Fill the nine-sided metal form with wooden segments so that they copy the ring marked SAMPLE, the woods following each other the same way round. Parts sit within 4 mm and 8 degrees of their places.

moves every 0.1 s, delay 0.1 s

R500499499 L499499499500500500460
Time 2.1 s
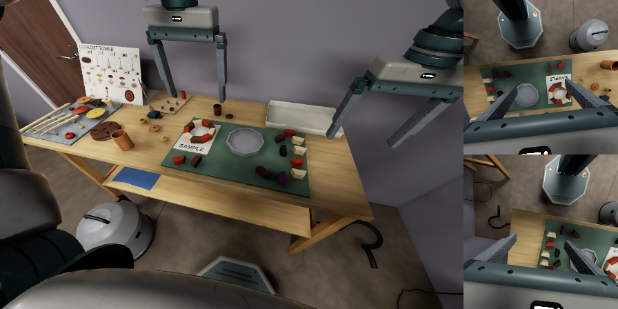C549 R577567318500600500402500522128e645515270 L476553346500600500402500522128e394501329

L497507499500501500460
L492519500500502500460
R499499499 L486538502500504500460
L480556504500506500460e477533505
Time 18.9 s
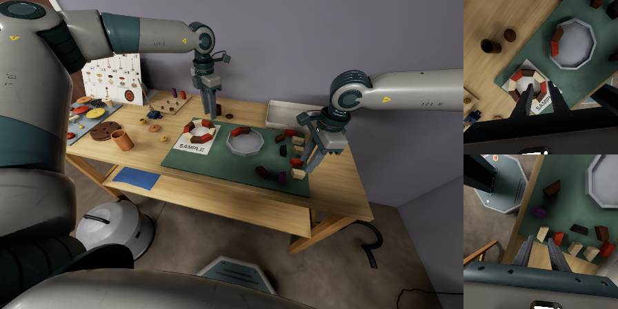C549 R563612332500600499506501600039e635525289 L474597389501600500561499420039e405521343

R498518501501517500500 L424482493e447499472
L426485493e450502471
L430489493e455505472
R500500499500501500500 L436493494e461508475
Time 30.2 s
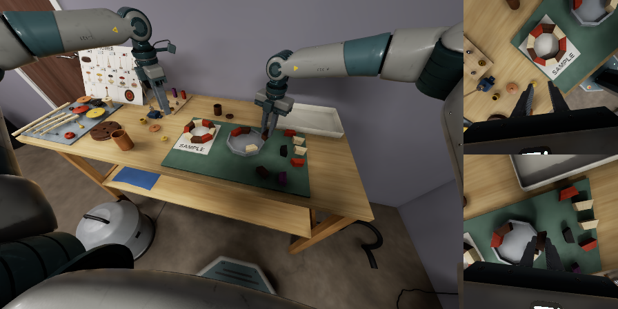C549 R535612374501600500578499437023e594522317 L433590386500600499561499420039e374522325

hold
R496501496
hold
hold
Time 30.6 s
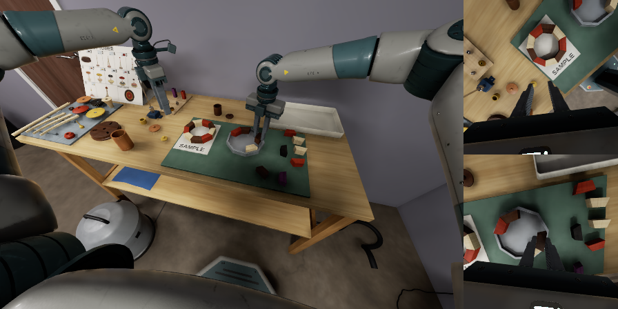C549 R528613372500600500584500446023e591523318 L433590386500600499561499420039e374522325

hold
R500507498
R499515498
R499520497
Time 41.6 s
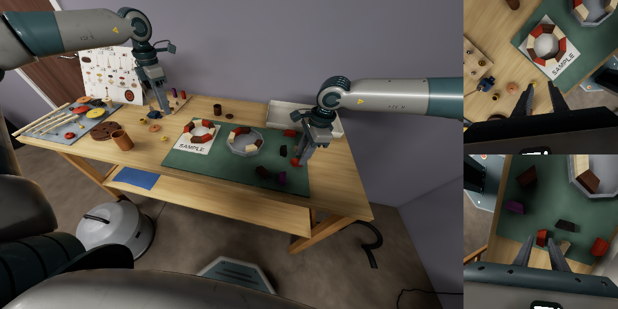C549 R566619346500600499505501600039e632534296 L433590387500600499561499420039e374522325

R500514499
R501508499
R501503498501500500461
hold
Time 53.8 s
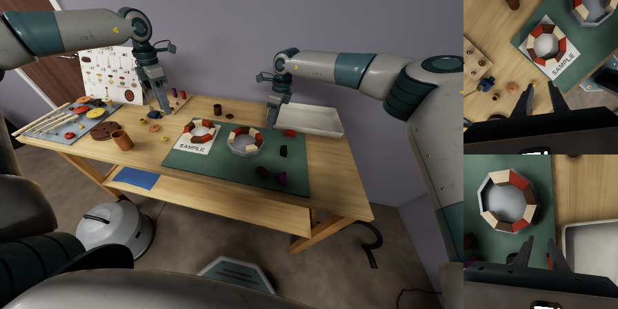C549 R548614391500600500545500589039e594536321 L433590386500600499561499420039e374522325

R562509500500479500500
R547512500500484500500
R529510500
hold
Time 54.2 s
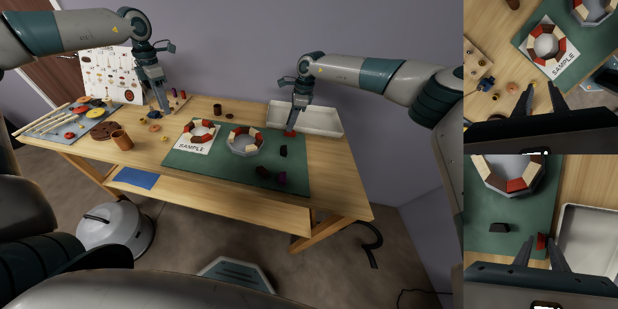C549 R567617391500600500524500597039e606538316 L433590386500600499561499420039e374522325

hold
hold
hold
R501506497
R500513496501499499500
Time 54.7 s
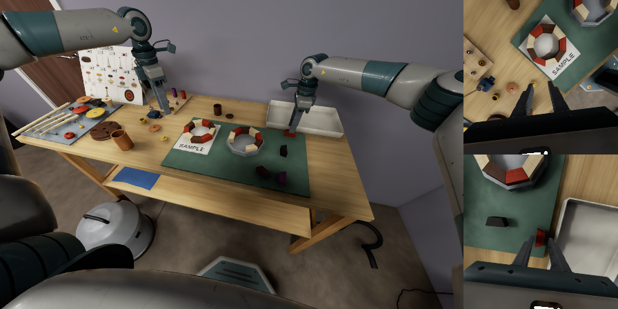C549 R570618392500600500522500598039e607540315 L433590386500600499561499420039e374522325

R501516496
R500513497
R501508498500500500500
R500504499500500500461
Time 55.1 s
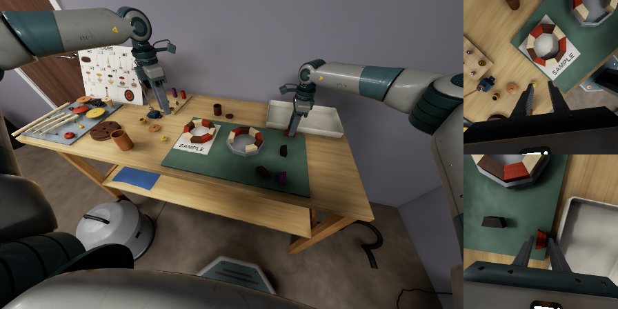C549 R570623391501600501521499598039e608541315 L433590386500600499561499420039e374522325

hold
hold
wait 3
R501490498
R500480498
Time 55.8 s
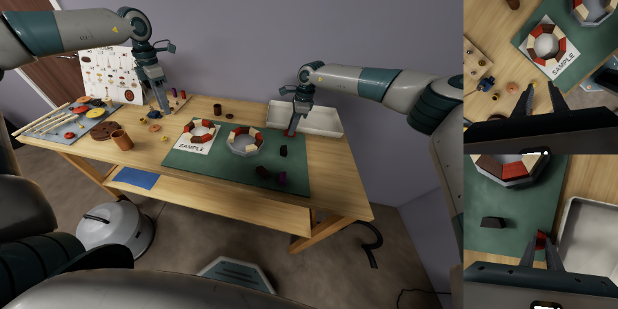C549 R569623391501600501521499598023e608542315 L433590386500600499561499420039e374522325

R495470496500501500500
R487466492
R473470487500503500500
R458476481500504500500
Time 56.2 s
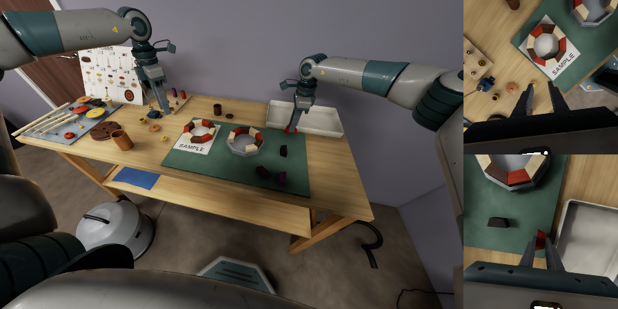C549 R568617390501600501522499598023e608538315 L433590386500600499561499420039e374522325

R443486474499505501500
R434492470499506501500e476487509
R428497467499506501500e471489511
R426498466500506501500e467491513
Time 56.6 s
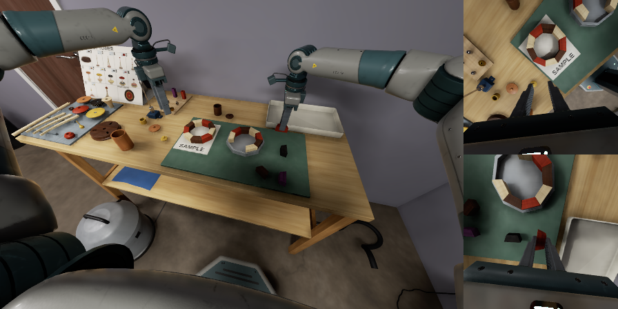C549 R553611384501600500527499596023e604533316 L433590386500600499561499420039e374522325

R425499466500506501500
R426500466500507501500
R430501468499506501500
R436503471499506501500
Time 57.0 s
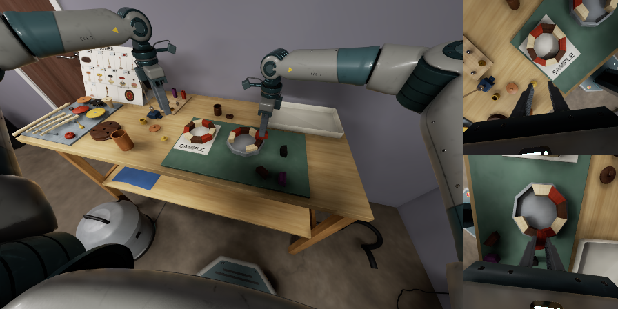C549 R529611374500600500533499594023e594530320 L433590386500600499561499420039e374522325

R448506476
R462507481500503501500
R477506488
hold
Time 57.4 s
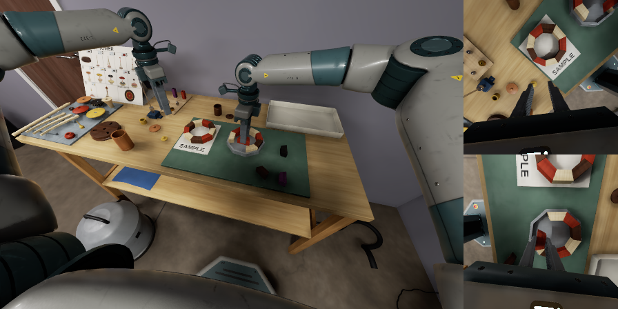C549 R511613367500600500538500592023e583530323 L433590386500600499561499420039e374522325

R497501497500501500500
hold
hold
hold
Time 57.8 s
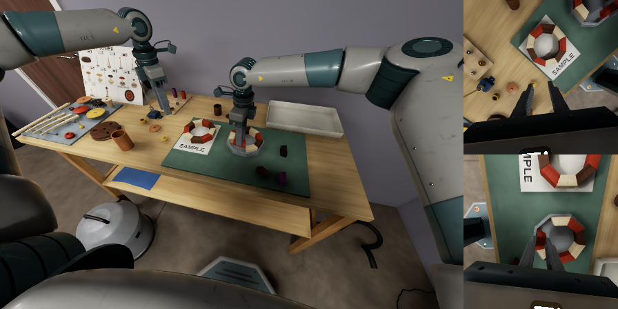C549 R508614365500600500539500592023e581531323 L433590386500600499561499420039e374522325

R501506499
R502514498501500500500
R503519498
R503519497
R503515496
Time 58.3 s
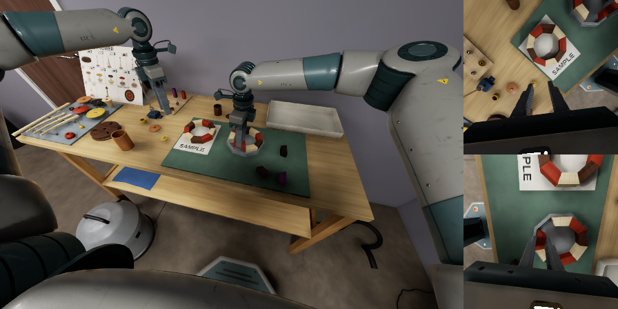C549 R509617365500600500539500592023e581532324 L433590386500600499561499420039e374522325

R502511494
R502507495
hold
hold
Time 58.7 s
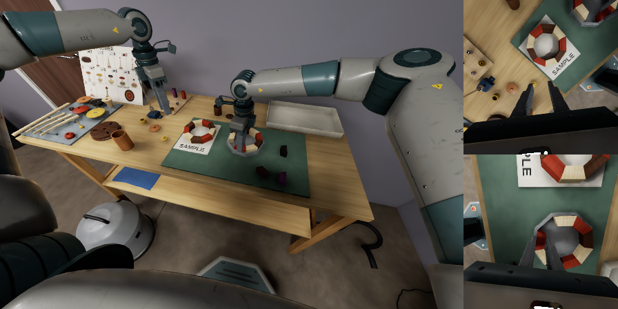C549 R509622364500600500539500592023e582535324 L433590386500600499561499420039e374522325

hold
R500500498500500500516
hold
hold
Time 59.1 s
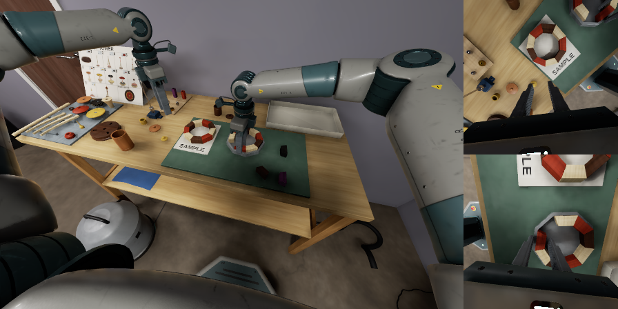C549 R509622364500600500539500592039e582535324 L433590386500600499561499420039e374522325

hold
R501494499
R501485499
R503479497500501500500
R506478492500503500500e504485496
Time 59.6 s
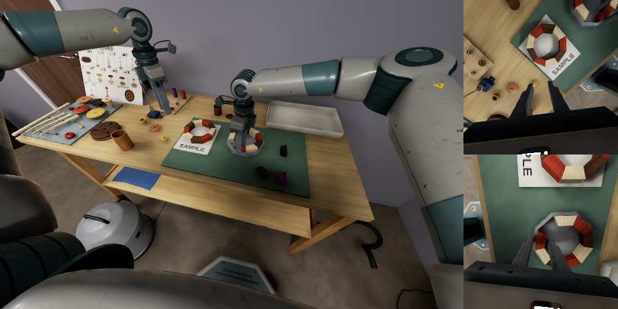C549 R509620364500600501539499592039e582534324 L433590386500600499561499420039e374522325

R512483483500508500500
R520487472500514500500
R528491460499521500500
R534494451499526500500
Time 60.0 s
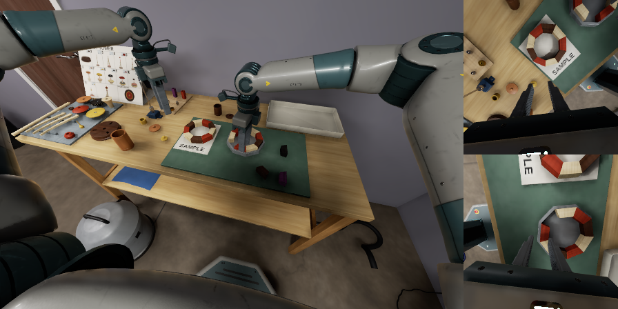C549 R513615359500600501548499588039e586529322 L433590386500600499561499420039e374522325

R537499446499528500500
R537504446499527500500
R532508453499524500500
R525512462499519500500
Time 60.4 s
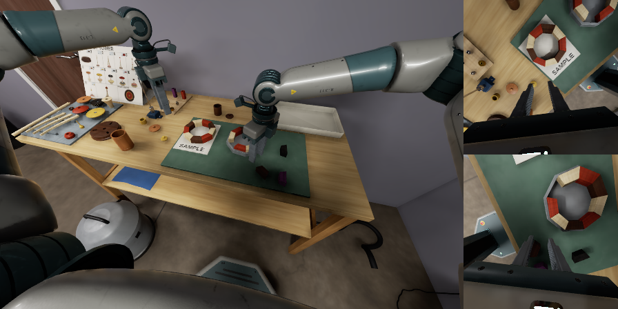C549 R523614343500600500571500571039e599524316 L433590386500600499561499420039e374522325

R517511475499513500500e517499492
R510508485e509501496
hold
R502501496500501500500
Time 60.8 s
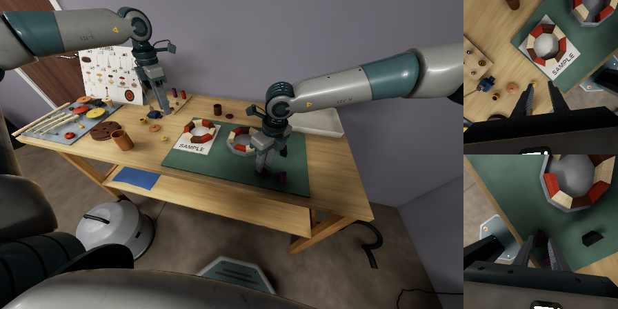C549 R529618335500600500580500560039e606523312 L433590387500600499561499420039e374522325

R501500498
hold
hold
R501507499
R501514499
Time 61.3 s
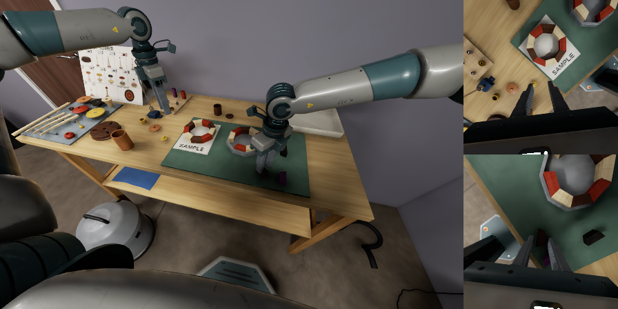C549 R529618335500600500581500559039e606523312 L433590386500600499561499420039e374522325

R501517499
R501514499
R501508499
R500504499500500500461
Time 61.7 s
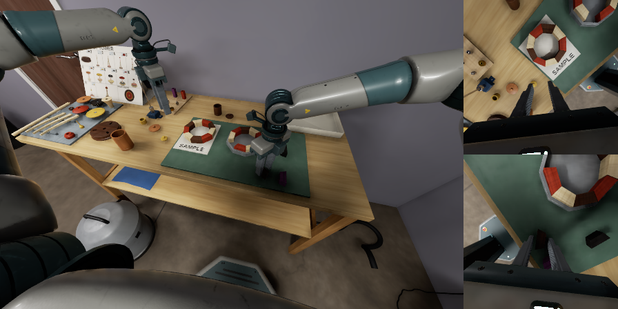C549 R529622335500600500580500559039e606526313 L433590386500600499561499420039e374522325

hold
hold
hold
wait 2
R501490499
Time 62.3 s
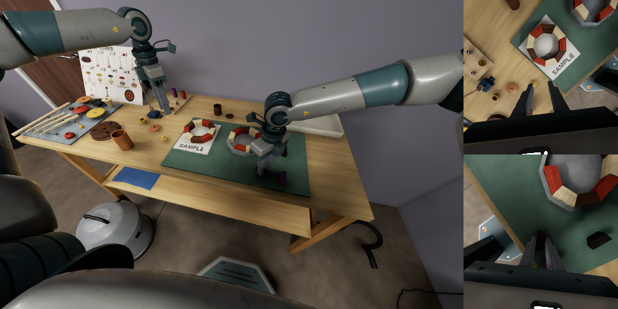C549 R529623335500600500580500559023e606527314 L433590387500600499561499420039e374522325

R500480499
R496470504501501500500
R490467511500502500500
R479471526500504500500
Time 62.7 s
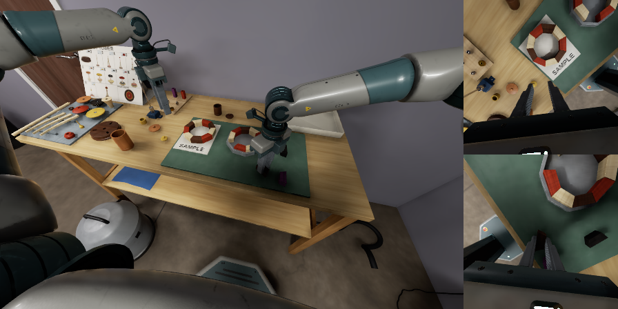C549 R529619335500600500581500559023e606524313 L433590386500600499561499420039e374522325

R468477540500505500500e462493515
R457486554500507500500e447501522
R449493563501508500500
R448499564501509501500
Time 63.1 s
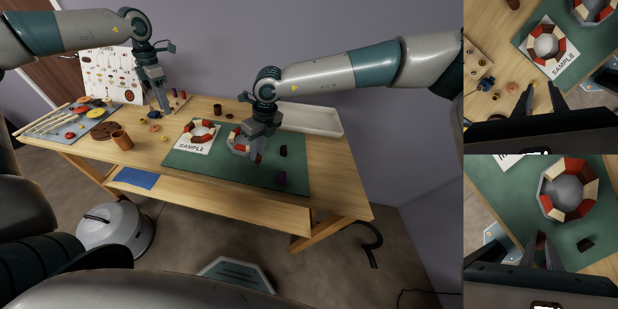C549 R520611346500600499583500555023e596521316 L433590387500600499561499420039e374522325

R451503560502508501500
R461506548502507501500
R470508536
R482506521502503500500
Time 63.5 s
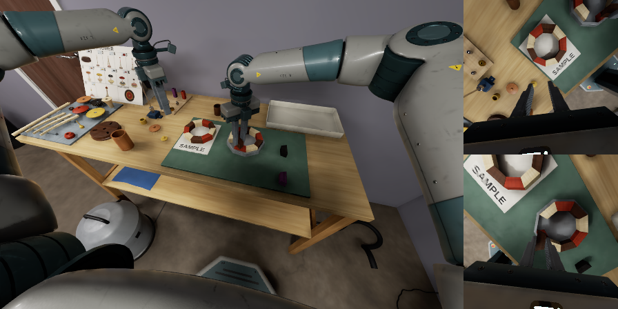C549 R507612363500600498588501548023e577526323 L433590386500600499561499420039e374522325

hold
R498501503
hold
hold
